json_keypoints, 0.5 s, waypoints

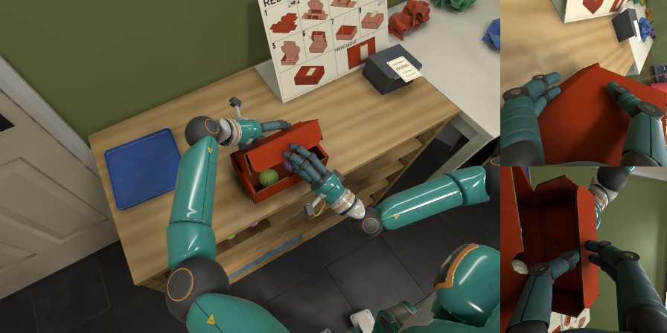R 523 99 932, 86 40 30, -32 -3 95, 3, tips 0 -8 143, 12 10 145, -12 15 146. L 627 93 894, 16 -76 -62, -47 -62 63, 69, tips 0 43 146, 12 -42 147, -12 -43 146. Base. Camera 223 304 1531, 46 -16 -88, -41 -91 -5
{"right": {"points": [419.0, 50.7, 895.7, 526.2, 99.7, 921.1, 518.8, 98.9, 943.1], "thumb": [0.0, -8.2, 143.1], "index": [11.5, 9.5, 144.8], "middle": [-11.5, 14.7, 146.2]}, "left": {"points": [607.7, 184.8, 969.0, 606.2, 65.7, 922.2, 647.7, 120.3, 866.0], "thumb": [0.0, 43.5, 145.5], "index": [11.5, -41.6, 146.8], "middle": [-11.5, -43.0, 146.4]}, "base": [0.0, 0.0, 0.000]}

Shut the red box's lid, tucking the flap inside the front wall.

{"right": {"points": [419.2, 51.4, 889.7, 527.6, 100.1, 909.7, 521.9, 99.5, 930.4], "thumb": [0.0, -11.6, 143.2], "index": [11.5, 12.7, 144.9], "middle": [-11.5, 11.5, 145.2]}, "left": {"points": [607.1, 185.0, 968.1, 606.0, 66.7, 920.6, 645.6, 119.8, 865.6], "thumb": [0.0, 43.7, 145.5], "index": [11.5, -41.5, 146.8], "middle": [-11.5, -37.0, 146.4]}}
